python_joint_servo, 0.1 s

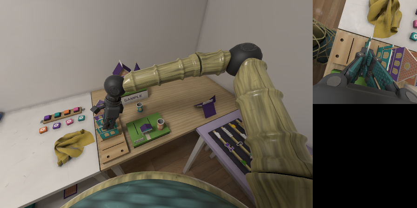R joints 103 9 82 115 106 57 -18, 454 273 130, -19 33 -92, 87 49 0, 2. Torso joints 589. Base. Head 5 45. Camera 132 6 620, 71 6 -70, 8 -100 0
arm.servo_j([1.798, 0.164, 1.425, 2.011, 1.856, 1.001, -0.316])
arm.gripper.move(0.002)
torso.move(0.589)
base.move(0.000, 0.000, 0.000)
head.move(0.081, 0.781)

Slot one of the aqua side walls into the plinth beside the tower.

arm.servo_j([1.843, 0.180, 1.449, 2.023, 1.880, 1.010, -0.240])
arm.gripper.move(0.000)
